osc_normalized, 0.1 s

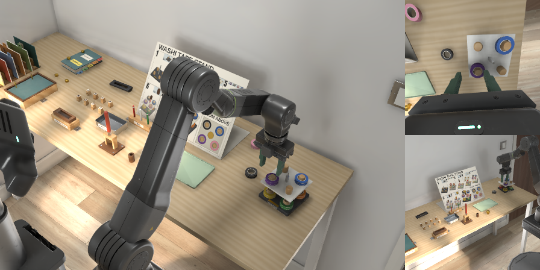R 601 -102 126, 1 1 -100, -7 -100 -1, 52. Base. Camera -324 -536 1126, 60 46 -66, 61 -79 1

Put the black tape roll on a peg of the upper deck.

[0.064, 0.139, -0.037, -0.004, 0.005, 0.082, -0.02, 0.000, 0.000, 0.000]
